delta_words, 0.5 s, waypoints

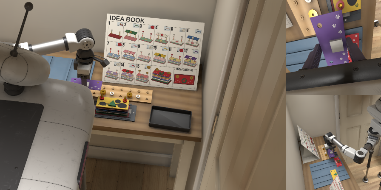R -139 1331 1443, 1 100 0, -8 0 -100, 57. Base. Camera 1434, 5 69 72, 100 -7 0

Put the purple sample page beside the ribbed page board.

R left 76 down 62 away 38 tipaway 0 close 10 B500500500
